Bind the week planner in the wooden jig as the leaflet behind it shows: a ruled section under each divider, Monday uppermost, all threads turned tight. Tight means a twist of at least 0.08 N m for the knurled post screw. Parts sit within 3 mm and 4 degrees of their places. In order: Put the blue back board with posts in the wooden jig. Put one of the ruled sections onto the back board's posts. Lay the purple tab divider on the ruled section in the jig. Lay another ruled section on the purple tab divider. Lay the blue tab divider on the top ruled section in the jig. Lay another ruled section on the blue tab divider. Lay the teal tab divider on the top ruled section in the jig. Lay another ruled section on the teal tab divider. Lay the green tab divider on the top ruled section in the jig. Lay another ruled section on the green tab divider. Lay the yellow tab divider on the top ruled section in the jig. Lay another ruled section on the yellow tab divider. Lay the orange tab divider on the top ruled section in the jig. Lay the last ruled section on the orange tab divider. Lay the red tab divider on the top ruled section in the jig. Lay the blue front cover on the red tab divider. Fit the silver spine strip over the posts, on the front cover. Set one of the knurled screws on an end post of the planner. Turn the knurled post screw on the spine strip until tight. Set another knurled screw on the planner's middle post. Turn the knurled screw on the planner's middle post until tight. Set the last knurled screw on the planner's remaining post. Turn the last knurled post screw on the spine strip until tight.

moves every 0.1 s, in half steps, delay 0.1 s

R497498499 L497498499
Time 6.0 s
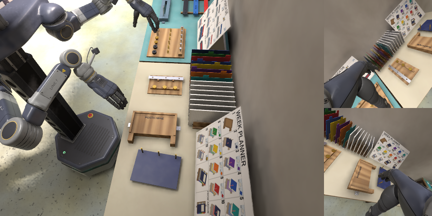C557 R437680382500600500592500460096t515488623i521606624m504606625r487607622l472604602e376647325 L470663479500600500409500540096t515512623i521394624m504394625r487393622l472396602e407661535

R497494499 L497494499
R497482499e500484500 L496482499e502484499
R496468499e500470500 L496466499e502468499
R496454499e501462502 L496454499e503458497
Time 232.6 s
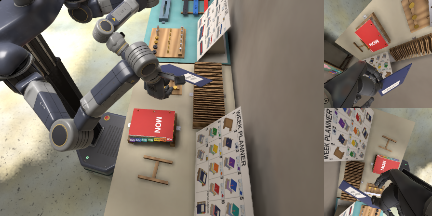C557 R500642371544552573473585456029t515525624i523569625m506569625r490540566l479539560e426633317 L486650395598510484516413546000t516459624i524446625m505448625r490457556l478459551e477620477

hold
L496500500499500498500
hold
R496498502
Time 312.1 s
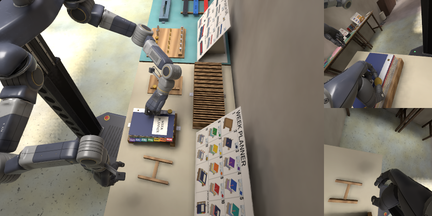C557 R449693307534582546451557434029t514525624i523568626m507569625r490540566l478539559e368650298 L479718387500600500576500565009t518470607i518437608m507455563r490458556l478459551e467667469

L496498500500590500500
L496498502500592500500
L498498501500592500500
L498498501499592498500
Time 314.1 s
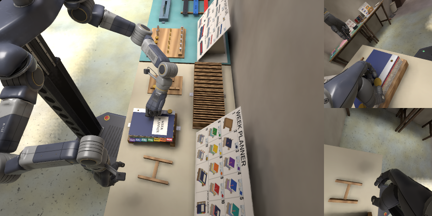C557 R449693307534582546451557434029t514525624i523568626m507569625r490540566l478539559e368649298 L479718387500600501548499587014t517474606i517432608m507456573r490460564l478460558e463672478

L497498503498402501500
L496498502500402500500
L496500502500402500500
L499500503500400500500
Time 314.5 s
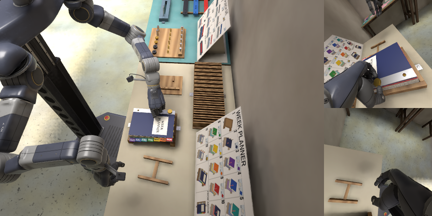C557 R449693307534582546451557434029t514525624i523568626m507569625r490540566l478539559e368649298 L479718387499600500476500597014t517474606i517432608m507457574r490460566l479460559e453681486

L499500503500400500500e468536455
L497500503502400499500t500496500i500504500
L498502505502400499500t500495500i500505500
L497502503502408499500e505498425
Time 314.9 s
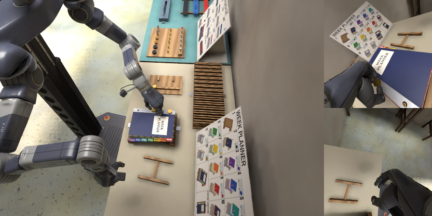C557 R449693307534582546451557434029t514525624i523568626m507569625r490540566l478539559e368650298 L479718387499600499417500556013t517473606i517433608m507457574r490460566l479460559e446689477

L497502503504442498500t500501500i500501500
L500500504504484498500t501496498i501506497m500500498r500500498l500500499
L500502504503540501500t501490495i502511494m500500497r500500497l500500497
L500502504501584502500t501486494i502513493m500500497r500500497l501500497
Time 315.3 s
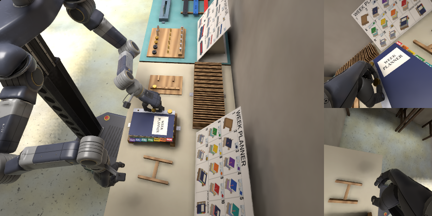C557 R449693307534582546451557435029t514525624i523568626m507569625r490540566l478539559e368649298 L479718387500600500401500516009t517471606i518437607m507457573r490460566l478460559e446689468

L499500503500602500500t501486494m500500497r500500497e507490574
L499500503500606500500t501485493i503515493m500500497r500500497l501499498
L501502502500604500500i503514493m500500497r500500497l500500498
L501502502500602500500m500500497r500500497l500500498
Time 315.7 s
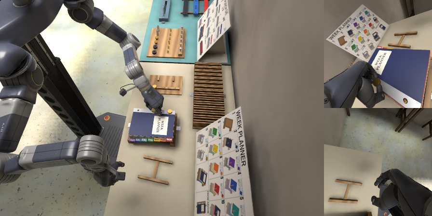C557 R449693307534582546451557434029t514525624i523568626m507569625r490540566l478539559e368650298 L478718387499600500434499575008t518470606i518437607m507457569r490460562l479460556e448687482

L499502503500600500500t500487494i502512494m500500497r500500497l500500498
L499502503500600500500t499488495i501511495m500500497l500499498
L500502500501602502500m500500497r500499498l500499498
L500502500501606502500t499489495m500499498
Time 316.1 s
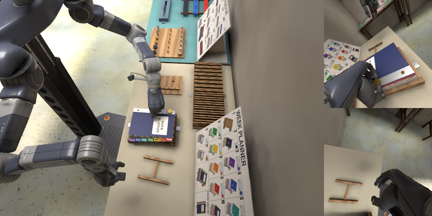C557 R449693307534582546451557434029t514525624i523568626m507569625r490540566l478539559e368649298 L478718387500600500503500600007t519469606i518438607m507457565r491460558l479460553e458677486

L502502499500606500500i502510496l500499499
L502502499500606500500t499490495m500499499r499499499
L501502497500606500500m500499499e533442395
L501502497501606502500r499499499
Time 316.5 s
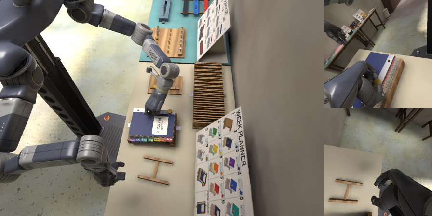C557 R449693307534582546451557434029t514525624i523568626m507569625r490540566l478539559e368649298 L478718387500600500573500569008t519470606i518438607m507456563r490459557l478458551e467668471

L499500498502606499500i501509496r500498499
L498500496502606499500
L498500496500608500500
L497500497500604500500t498492497i502509497
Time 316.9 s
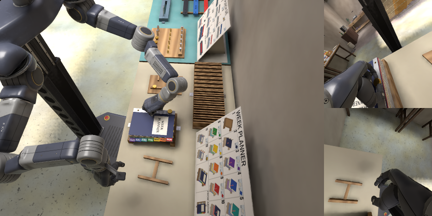C557 R449693307534582546451557434029t514525624i523568626m507569625r490540566l478539559e368649298 L478718388500600500600500497008t520469606i518437607m507455563r490457556l478458551e469656447

L497498497502572499500t499497499i501504499
L497498497502532499500t500501500i499500500
Lt500502500i499499500
Lt500504501i500497499
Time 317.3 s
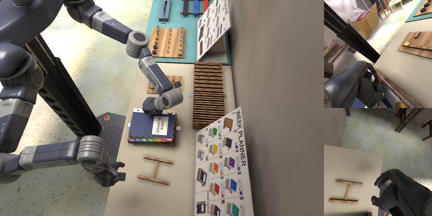C557 R449693307534582546451557434029t514525624i523568626m507569625r490540566l478539559e368649298 L478718387500600500585500448009t520469606i518436608m507455563r490457556l478458551e464652434

Li500497500
L496498500t500502500
Lt499501499m500500501r500501501l500500501
L497498503500496500500t498501499m500501505r500502504l501502503
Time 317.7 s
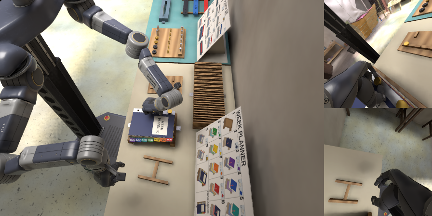C557 R449693307534582546451557434029t514525624i523568626m507569625r490540566l478539559e368649298 L478718387500600500585500447014t520473607i518433607m507455563r490457556l478458551e464652433

L497498503498464501500m500502507r500501503l500501503e514500525
L499500503498422501500m500502508r500501506l500502505
L500500504500400500500m500500506l500501504
L500498504500394500500m500499504l500500503
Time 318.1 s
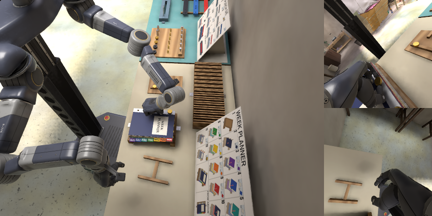C557 R449693307534582546451558435029t514525624i523568626m507569625r490540566l478539559e368649298 L478718386500600500596500473014t518474606i518433607m507457570r490459560l478460555e467653440

L500498504498394501500r500500502l501500502e511546616
L500498504497394499500t499500500r500500502
L499498503498394501500r500500502
L499498503498394501500t499500501m500500501l500500501e471550599
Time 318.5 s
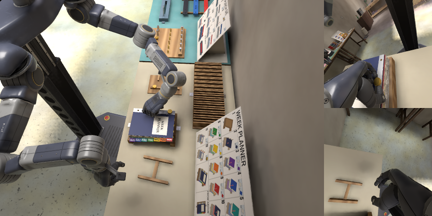C557 R449693307534582546451558434029t514525624i523568626m507569625r490540566l478539559e368650298 L479719387500600501587499549014t518474606i518433607m507456574r490459564l479461558e469663464

L499498503498394501500
L499498503499396498500
L497498503500398500500
L497498503498402501500
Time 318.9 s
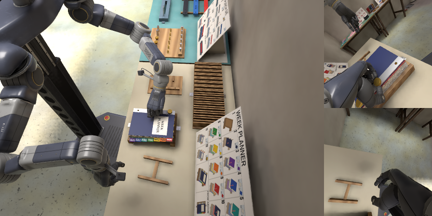C557 R449693307534582546451557434029t514525624i523568626m507569625r490540566l478539559e368649298 L479719387500600501526499596015t517474607i518433607m507456574r490459565l478461559e462673483

L497498503497404499500
L498498501499402498500r500501501
L498498501500398500500
L499500503500396500500e470534445
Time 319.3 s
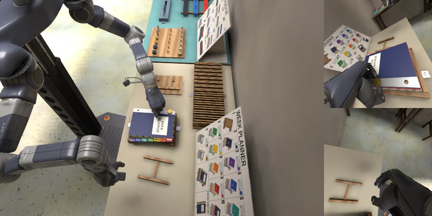C557 R449693307534582546451557434029t514525624i523568626m507569625r490540566l478539559e368649298 L479718387500600500455500589015t517474607i518433607m507456574r490459566l478461559e452683486

L497502503502396499500t500495499i500505500
L497500503502394499500e496510416
L497502503502416499500i500505500
L500500504502458499500t501500500i500501500
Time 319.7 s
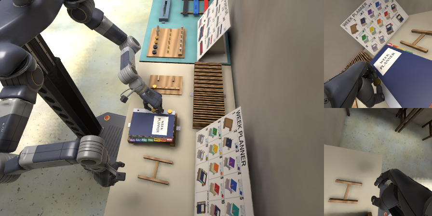C557 R449693307534582546451557434029t514525624i523568626m507569625r490540566l478539559e368649298 L478718387499600499405500532010t517471606i518436608m507456574r490460566l479461559e447689472

L500500504503512501500t501497498i501505497m500500499r500499498l500500499
L500502504503564501500t501491496i502510495m500500497r500500497l500500497e503498554
L498502505502596499500t501486494i503514493r500500497l501500497
L500500504500606500500m500500497r500500497e515480575
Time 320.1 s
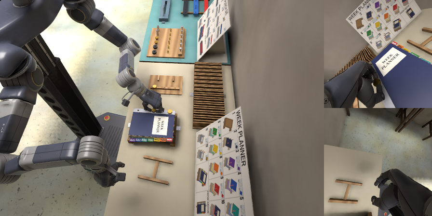C557 R449693307534582546451558434029t514525624i523568626m507569625r490540566l478539559e368649298 L479718387499600500406499535009t518470606i518437607m507456573r490460565l478461558e447688473

L499502503500606500500t500486494i502515493m500500497r500500497l501499498
L499502503500602500500m500500497r500500497l501499498
L501502502500600500500t500488494i502513493m500500497r500500497l500500498
L501504502500598500500t500488495i503513494m500500497r500500497l500500498
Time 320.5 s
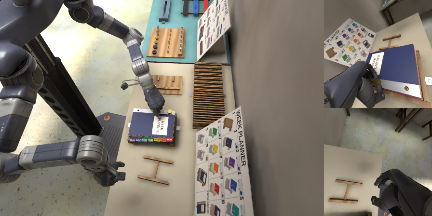C557 R449693307534582546451557434029t514525624i523568626m507569625r490540566l478539559e368649298 L478718387500600501458499591008t518470606i518437608m507456569r490460561l479460555e453682486

L503504501500598500500t499489495i502512494m500500497l500500498
L503504501501602502500m500500497r500499498l500499498
L502502499501604502500t499490496i501511495m500500497l500499498
L502502499498606501500m500499498r500499498
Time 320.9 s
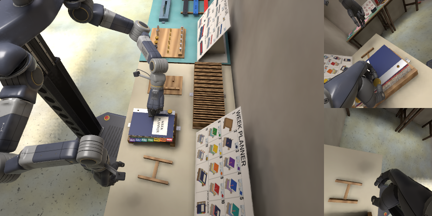C557 R449693307534582546451557434029t514525624i523568626m507569625r490540566l478539559e368649298 L478718387500600501530499595008t519470606i518437608m507456565r490460558l479460552e463672483

L502502499498606501500m500499498r499499499l500499499e532452402
L501502497500606500500r499499499
L499502498500606500500
L498502496501606502500
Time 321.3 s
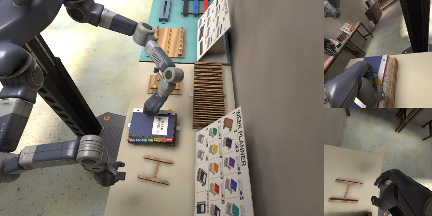C557 R449693307534582546451557434029t514525624i523568626m507569625r490540566l478539559e368649298 L478718387501600500589499546009t520470606i518437608m507455563r490459556l478458551e469662463

L498502496501608502500t498491496r500498499
L497502497500608500500e472454385
L497500497500594500500t498494498i501507497r500499500
L496500495500554500500t499499499i500502499r500501500
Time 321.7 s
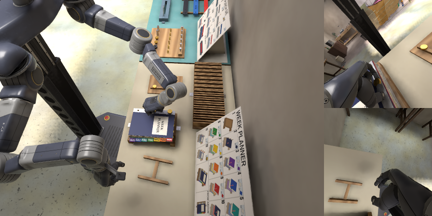C557 R449693307534582546451557434029t514525624i523568626m507569625r490540566l478539559e368649298 L478718388500600500595500469009t519470606i518437608m507455562r490457556l478458551e467652440

L496500495500506500500t500501500i500499500
L497500497500452500500t500503500i500498500r500501500
L497500499500412500500t500505501i500497500
L499500503498396501500t500503500e529534601
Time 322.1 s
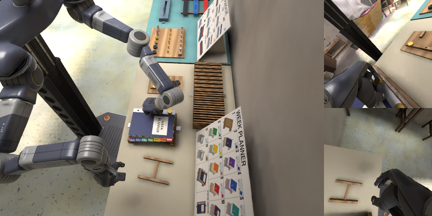C557 R449693307534582546451558435029t514525624i523568626m507569625r490540566l478539559e368649298 L478718387500600500593500462011t519471606i518435608m507455562r490458556l478458551e466652437

L500498504498394501500
L498498505498394501500i500498500m500500501r500500501
L497498503498394501500i499498500e492550612
L498498501498394501500
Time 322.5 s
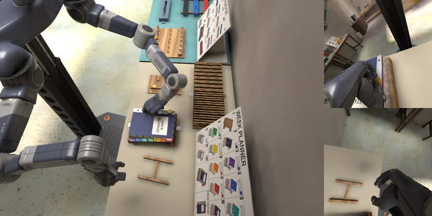C557 R449693307534582546451557434029t514525624i523568626m507569625r490540566l478539559e368649298 L479719387500600501592499539015t520474606i518433607m507455563r490458556l478458551e470661460

L496498502498396501500t499500500i499500500m500501504r500501502l500500502
L497498503498398501500i500501500m500501505r500501504l500501503e468538583
L498498505500400500500t498500500m500501507
L497498503500404500500m500500506l501502505
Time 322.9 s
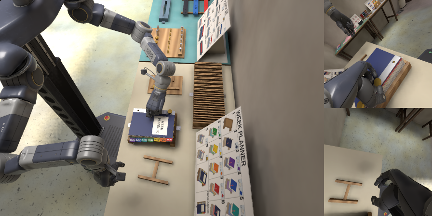C557 R449693307534582546451558434029t514525624i523568626m507569625r490540566l478539559e368650298 L479718387500600501538499592015t519474606i517432608m507456567r490459559l478458553e464670481

L496498502498408501500m500500505r500500502l500501503
L498500501498408501500r500500502l500500503
L499500503500406500500r500500502l500500502
L499498503500402500500r500500502
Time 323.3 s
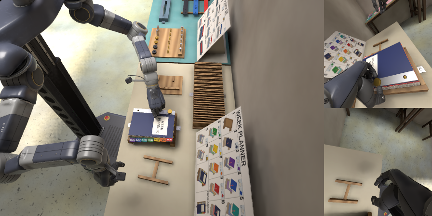C557 R449693307534582546451557434029t514525624i523568626m507569625r490540566l478539559e368650298 L479718387499600500469500595014t517474606i517433608m507456573r490459562l478460557e456678488

L499498503502396499500t500499500m500500501r500501503l501501502
L499500503502394499500t500495500i500505500e481528425
L497502503502394499500r500500502
L497502503502422499500i501505500
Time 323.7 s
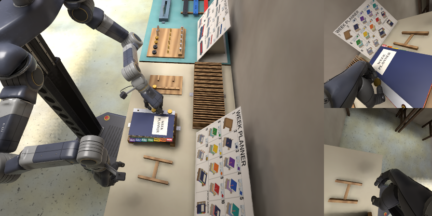C557 R449693307534582546451557434029t514525624i523568626m507569625r490540566l478539559e368649298 L479718387499600499412500548012t517473606i517434608m507456574r490460565l479461559e449687477

L497500503502464499500t500499499i500502499
Lt501494497i502508496m500500497r500500498l500500498
Lt501489494i502512493r500500497
L498500505502500499500t501490496i502510495m500500497r500500497l501500497
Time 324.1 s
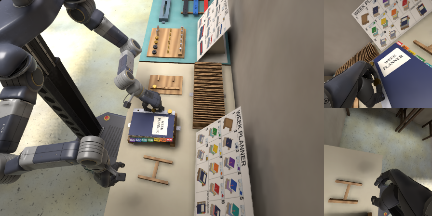C557 R449693307534582546451557434029t514525624i523568626m507569625r490540566l478539559e368649298 L479718387500600499401500514009t517470606i518436608m507456574r490460566l479461559e449688468

L497500503502528499500t501489495i502512494m500500497r500500497e506496523
L499500503502570499500t500488495i502513493m500500497r500500497l501499497
L499502503500596500500i502513493m500500497r500500497e507488578
L499502503500604500500t500489495m500500497r500500497l500500498
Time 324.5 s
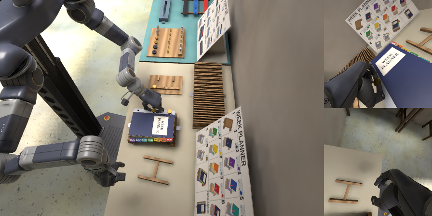C557 R449693307534582546451558434029t514525624i523568626m507569625r490540566l478539559e368650298 L479718387500600500407500538008t518470606i518436608m507456569r490460562l479461556e449687474

L501502502500604500500i503512493m500500497r500500497l500500498
L501502502500600500500
L501502502500596500500i502512494m500500497r500499498l500499498
L501502502501592502500
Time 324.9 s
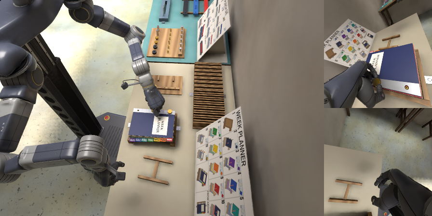C557 R449693307534582546451557434029t514525624i523568626m507569625r490540566l478539559e368649298 L479718387500600501459500591008t518470606i519436608m507456566r491460558l479460553e455680487

L500502500501592502500m500499498
L500502500498596501500r499499499l500499499
L500502500498600501500
L499502498500602500500
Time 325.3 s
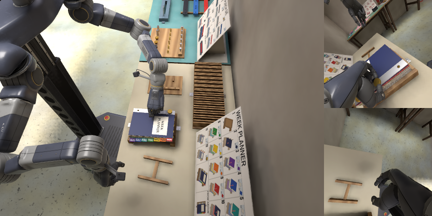C557 R449693307534582546451557434029t514525624i523568626m507569625r490540566l478539559e368650298 L478718387500600501528499596009t519470606i518437607m507455563r490459557l479459552e464670484

L499502498500604500500r500498499e532454402
L499502498501606502500
L499502498501606502500
L497502497500606500500t498490496
